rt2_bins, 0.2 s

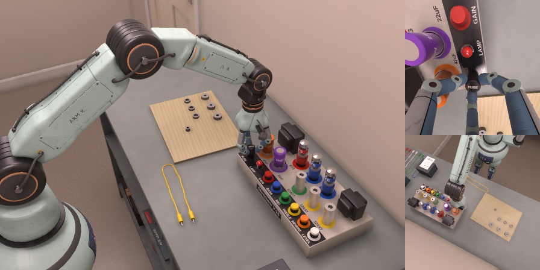R 607 -3 91, 0 -2 -100, -72 70 -1, 23, tips 0 -18 147, 17 10 147, -17 10 147. Base. Camera 84 -777 951, 32 68 -66, 89 -46 -4

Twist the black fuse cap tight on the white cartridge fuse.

0 128 128 128 128 128 96 244 128 135 126 125 126 125 131 126 124 128 128 128
